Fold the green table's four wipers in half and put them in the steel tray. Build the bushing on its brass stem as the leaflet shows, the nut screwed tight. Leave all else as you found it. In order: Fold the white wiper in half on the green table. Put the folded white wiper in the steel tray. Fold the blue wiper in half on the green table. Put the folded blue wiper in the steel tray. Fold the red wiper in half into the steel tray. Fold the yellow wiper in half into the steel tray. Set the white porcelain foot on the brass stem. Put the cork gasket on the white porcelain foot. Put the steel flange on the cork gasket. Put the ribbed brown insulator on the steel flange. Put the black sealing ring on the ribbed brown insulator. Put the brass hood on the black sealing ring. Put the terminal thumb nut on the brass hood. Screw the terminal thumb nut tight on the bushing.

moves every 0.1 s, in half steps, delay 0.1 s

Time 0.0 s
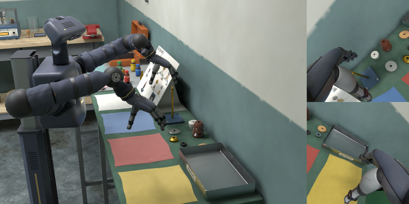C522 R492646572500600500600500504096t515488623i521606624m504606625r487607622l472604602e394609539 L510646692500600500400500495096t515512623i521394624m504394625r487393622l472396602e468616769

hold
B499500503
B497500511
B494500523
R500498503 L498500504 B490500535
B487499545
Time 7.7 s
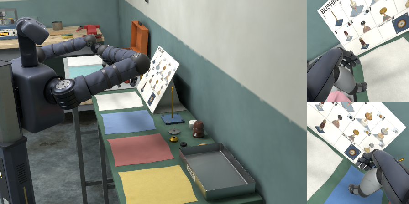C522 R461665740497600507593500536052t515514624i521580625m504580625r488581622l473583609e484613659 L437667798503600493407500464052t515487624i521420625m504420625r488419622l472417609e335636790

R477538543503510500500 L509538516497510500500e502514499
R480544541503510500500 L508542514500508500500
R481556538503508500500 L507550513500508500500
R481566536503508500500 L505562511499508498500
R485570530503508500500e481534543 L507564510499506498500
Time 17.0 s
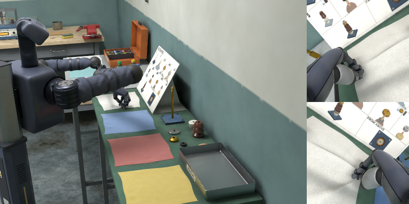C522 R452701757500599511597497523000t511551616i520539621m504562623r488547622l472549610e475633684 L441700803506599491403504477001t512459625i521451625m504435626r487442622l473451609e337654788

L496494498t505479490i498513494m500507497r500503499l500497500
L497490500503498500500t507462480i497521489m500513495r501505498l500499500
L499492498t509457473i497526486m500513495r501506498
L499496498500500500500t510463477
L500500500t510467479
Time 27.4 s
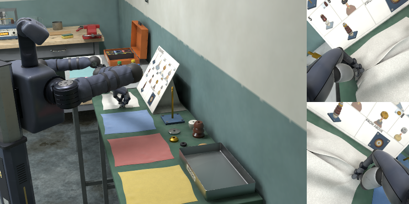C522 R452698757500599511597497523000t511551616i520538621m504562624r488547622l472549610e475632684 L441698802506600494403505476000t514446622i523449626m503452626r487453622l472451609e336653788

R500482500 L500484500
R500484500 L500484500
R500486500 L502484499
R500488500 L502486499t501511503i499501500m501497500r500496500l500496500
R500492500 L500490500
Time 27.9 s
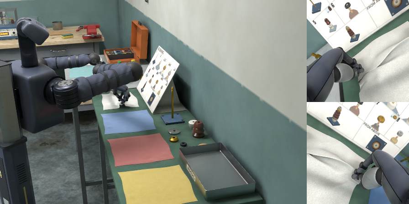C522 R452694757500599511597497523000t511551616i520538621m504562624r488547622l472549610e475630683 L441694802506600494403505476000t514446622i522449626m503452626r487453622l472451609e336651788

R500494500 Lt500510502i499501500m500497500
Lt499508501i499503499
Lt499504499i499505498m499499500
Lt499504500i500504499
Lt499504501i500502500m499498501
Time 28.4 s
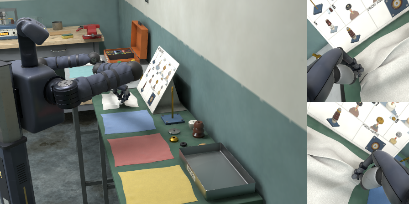C522 R452693757500599511597497523000t511551616i520538621m504562624r488547622l472549610e475629683 L441693802506600494403505476000t514451622i522447626m504452625r487449622l472447609e336651788

R500498500 Lt499507501i501498501m499495502r500497500l499498501
R500494500 L500496500t499520503i502485503m498483504r500490501l498487502
R500488500 L500494500t498536502i501472502m497469503r499472501l498476502
R500484500 L500492500t499537501i500472501m499468501r500469500l501473500
R498480501 L499490498t500525499i499478498m501481498r501477499l502478498
R498476501 L500488500t501511500i498487498m503489498r501489498l502487498
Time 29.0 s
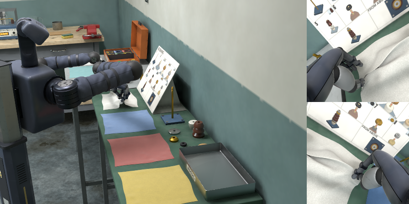C522 R452691757500599511597497523000t511551616i520538621m504562624r488547622l472549610e475628683 L441692802506600494403505476041t512482624i524427629m501425628r486426623l470425612e336651788

R500474503e497482500 L500488500500500503500i498490497r501496499
R500474503e496480501 L500488500t501500501i499497498
R500474503 L500488500i499500498r500499500
R500474503 L498490501
R500474503 L498490501t501499500i499501499m500500499
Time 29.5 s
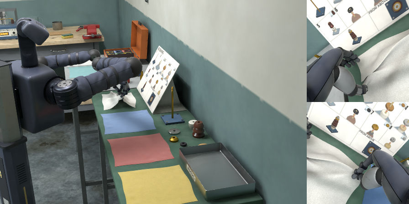C522 R452684758500599511597497523000t511551616i520538621m504562624r488547622l472549610e474624683 L441689802505600494403503476064t514493624i522413626m504414626r488414621l472412610e337649789

R498474501 L500488500
R498476501 L500488500
R498478501 L500490500
R500480503 L500492500500500503500
R500484503 L500492500
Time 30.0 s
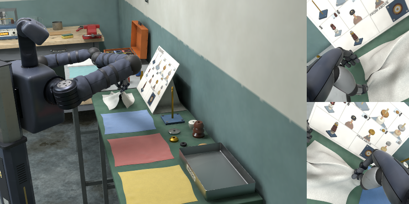C522 R452678759500599511597497523000t511551616i520538621m504562624r488547622l472549610e474621682 L441686802505600494403503476062t514492624i521414625m504415625r488414621l472412610e337648789

R500490500
hold
hold
hold
hold
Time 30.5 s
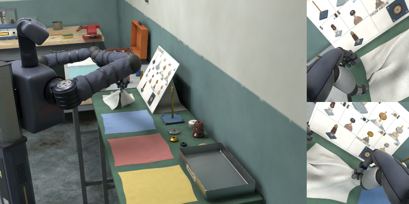C522 R452675759500599511597497523000t511551616i520538621m504562624r488547622l472549610e474620682 L441685802504600494403502476062t514492624i521414625m504415625r488414621l472412610e337647789

L500500500
hold
hold
hold
Lt500501500i500499500
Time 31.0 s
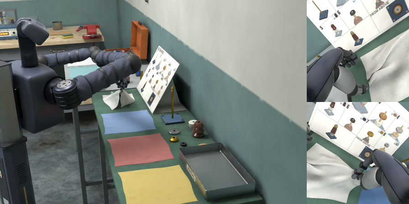C522 R452675759500599511597497523000t511551616i520538621m504562624r488547622l472549610e474620682 L441685802504600494403502476062t514492624i521414625m504415625r488414621l472412610e337647789

Lt500509500i500489498m500494499r500498500
Lt499524497i500473493m500481497r500487498l500494498
Lt500536489i500465487m500470492r500474494l499481491
Lt499533485i500468484m500464485r500464487l498472483
Lt499522486i500480488m501475488r500468485l498473480
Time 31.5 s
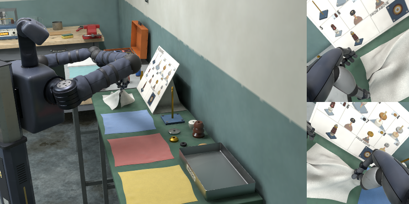C522 R452675759500599511597497523000t511551616i520538621m504562624r488547622l472549610e474620682 L441685802504600494403502476096t514513622i521390619m504397622r487402620l472405607e337647789

Lt501511490m501485491
Lm500494496r500491494
Li500499499
Lt501494505i500508506m500507506r500507506l501508507
R499502498 L500500497t500488510i500513510m500512510r500512510l501512510
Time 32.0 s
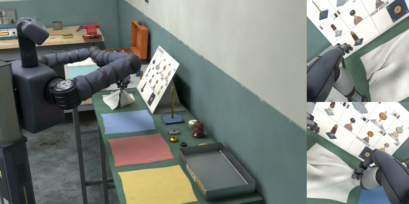C522 R452675759500599511597497523000t511551616i520538621m504562624r488547622l472549610e474620682 L441685802504600494403502476096t515536606i521370607m504370609r487370605l470380590e337647789

R500506497 L498502494i500512510m500512510r500512510l501512510
R502508496 L499502491t500490507i500512509m500512509r500512509l500510507
R501510494 L499504488499502498500i500512508m500513508r500513508l500511506
R501512494 L498504487t500495502i500514507m500513505r500513506
R501512494 L498504487502500499500t500496502i500515505m500514503r500514503l501508504
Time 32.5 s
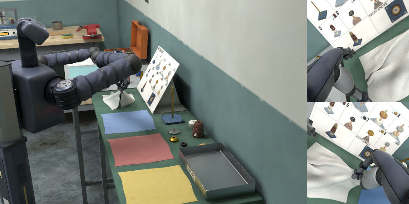C522 R452677758500599511597497523000t511551616i520538621m504562624r488547622l472549610e474621682 L441686800504600494403503477096t515522618i521387621m504387622r487387619l472398604e337648789

R501512494 L498504487t500494503i500513502m500512501r500512501l501507503
R503512493 L498504487t500492504i500510500m500513500r500512500l500508503
R503512493 L499504488499500498500t500492504i500511500m500512500r500512500l500504501
R501510494e500500500 L499504488t500489503i500510500m500511500r500512500l500504501
R499508496e498496501 L499504491t500490502i500506500m500505500r500505500
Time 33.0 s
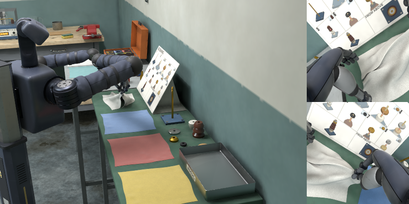C522 R453680757500599511597497523000t511551616i520538621m504562624r488547622l472549610e475623681 L441687797505600494403504477091t515513622i521407625m504408625r488407622l472411609e335649789

Lt500491501i500504500m500504500r500504500
Lt500488500
R500500500 Lt500488500
Lt500493501i500505500m500503500
Lt500499500i500501500m500501500
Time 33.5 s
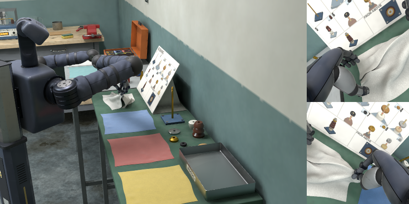C522 R453681756500599511597497523000t511551616i520538621m504562624r488547622l472549610e475622681 L441687796505600494403504477066t515496624i521415625m504415625r488415622l473413610e335649789

Lt500494500i500502500m500501500
Lt501480498i500508499m500504499
Lt500498500i500498500m500499500
hold
hold
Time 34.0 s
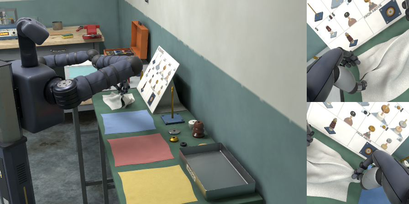C522 R453681756500599511597497523000t511551616i520538621m504562624r488547622l472549610e475622681 L441687796505600494403504477046t516481624i521422625m504418625r488415622l473413610e335649789

hold
hold
hold
L500504497
L500508497
L499512498
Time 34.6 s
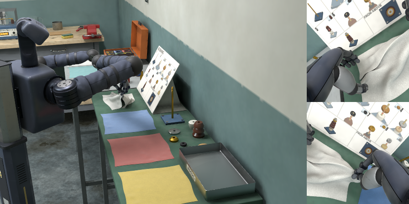C522 R453681756500599511597497523000t511551616i520538621m504562624r488547622l472549610e475622681 L441688796505600494403504477060t515491625i521416625m504416625r488415622l473413610e335649789

L500514500
L500518500
L500520500
L500522500e500502500
L500522500
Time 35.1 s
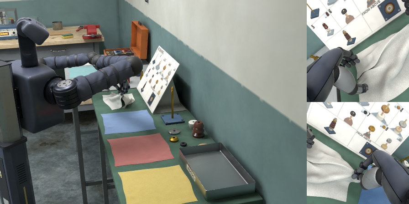C522 R453681756500599511597497523000t511551616i520538621m504562624r488547622l472549610e475622681 L441692796505600494403504477060t515491625i521416625m504416625r488415622l473413610e335651789

L500520500
L499520498501500502500
L499518498
L500516500
L500514500
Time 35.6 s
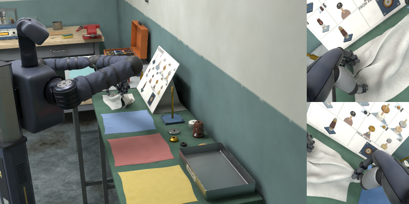C522 R453681756500599511597497523000t511551616i520538621m504562624r488547622l472549610e475622681 L440697796505600494403503477060t515491625i521415625m504416625r488415622l473413610e335652788

L500510500
hold
hold
hold
L499502498
L500504497
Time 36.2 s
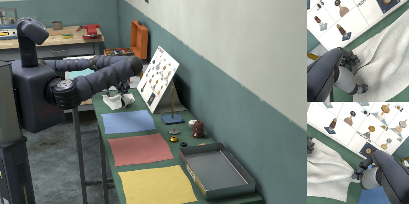C522 R453681756500599511597497523000t511551616i520538621m504562624r488547622l472549610e475622681 L441700796505600494403503477060t515491625i521415625m504416625r488415622l473413610e335654788

L500506500
L500508500
L500512500
hold
hold
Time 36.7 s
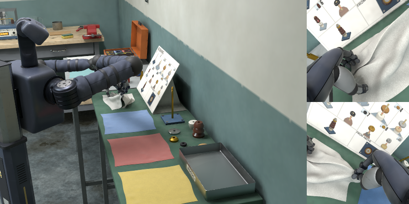C522 R452681756500599511597497523000t511551616i520538621m504562624r488547622l472549610e475622681 L441700796505600494403503477061t515491625i521415625m504416625r488415622l473413610e335654788

L500510500t501500499
hold
hold
Lt501499500
hold
hold
Lt501498501m500499500
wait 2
L500508500t501507501i500492500m500491500r500492500l500494498
Lt501518500i500483500m500484500r500486500l500488496
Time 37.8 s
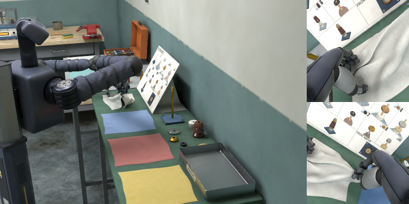C522 R452681756500599511597497523000t511551616i520538621m504562624r488547622l472549610e475622681 L441700796504600494403503477061t515492624i521415625m504415625r488415622l473413610e335654788

Lt502527496i500479498m500479500r500482499l499483492
Lt502530493
L494508499t502523492m500492499r500491499
Lr500495500
Lt499497502m500497500l500499500
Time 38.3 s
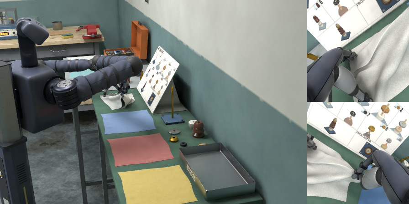C522 R452681756500599511597497523000t511551616i520538621m504562624r488547622l472549610e475622681 L440701795505600494403503477096t517522619i521393624m504393625r487394621l472395601e335654788

Lt498492503i500501500m500499500r500501501l500501501
L501506502t498482506i500506502m500503501r500507501l501505503
Lt499480506i500509503m500505501l501506503
L500506500t500485505m500505501r500507500l501505503
Li500505501m499507500r500506500l500505503
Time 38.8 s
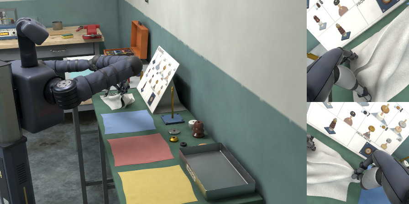C522 R452681756500599511597497523000t511551616i520538621m504562624r488547622l472549610e475622681 L440701796505600495403504477096t515514622i521398625m505394625r488398622l472399604e335654788

Lt500493503i500501500
Lt500495502
L503506500r500502500
Ll500501500
Lt501495502m500502501
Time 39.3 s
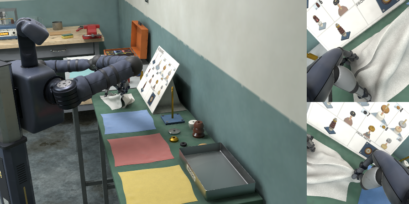C522 R452681756500599511597497523000t511551616i520538621m504562624r488547622l472549610e475622681 L441701795504600494403503477096t514512623i521402626m504399625r488404622l472404606e335654788

Li500499500
hold
Li500499499
hold
Lt500498500i500497498m500498499r500497499l500497499
Lt500508497i500485494m500487495r500484495l499486493
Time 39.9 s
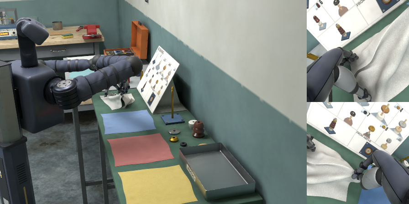C522 R452681756500599511597497523000t511551616i520538621m504562624r488547622l472549610e475622681 L441701796505600494403503477096t515513623i521401626m504399625r488405622l472405606e335654788

L500506500t499517490i500475487m500477488r500476491l498477484
Lt501520487i500476485m500480489r500474488l498477481
Lt498518485m500486491
Lt500508492m500492495r500489493
Lt500502497
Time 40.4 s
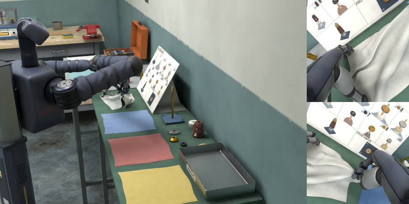C522 R453681756500599511597497523000t511551616i520538621m504562624r488547622l472549610e475622681 L441702796504600494403503477096t515532611i521375611m504377613r488377610l471381590e335654788

hold
L500502500t501499501i500499500
L500504500
L500506500
L500506500
